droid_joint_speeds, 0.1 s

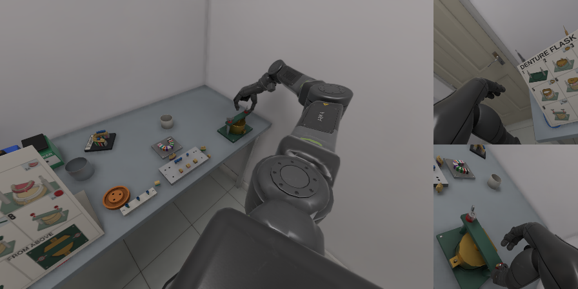R joints 90 99 -95 49 133 -69 -73, 280 -756 875, 0 0 -100, 97 23 0, 45, tips 19 17 124, 24 77 125, 7 77 125, -10 40 66, -22 39 59. L joints 53 110 -29 137 74 -49 49, 396 361 1065, 34 0 -94, -94 0 -34, 96, tips 15 12 123, 21 -106 124, 4 -106 125, -13 -107 122, -28 -104 102. Torso joints 229. Base. Head -60 43. Camera 82 -73 1317, 30 -63 -72, -86 -50 9

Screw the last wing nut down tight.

[-0.01, 0.01, -0.06, -0.15, 0.10, -0.07, -0.15, 0.56, 0.000, 0.000, 0.000, 0.000, 0.000, 0.000, 0.000, 0.000, 0.000, 0.000, 0.000, 0.000, 0.000, 0.000, 0.000, 0.00, 0.00, 0.01, 0.01, 0.00, -0.01, 0.01, 0.00, 0.000, 0.000, 0.000, 0.000, 0.000, 0.000, 0.000, 0.000, 0.000, 0.000, 0.000, 0.000, 0.000, 0.000, 0.000, 0.000, 0.000, 0.000, 0.00, 0.00, 0.00]
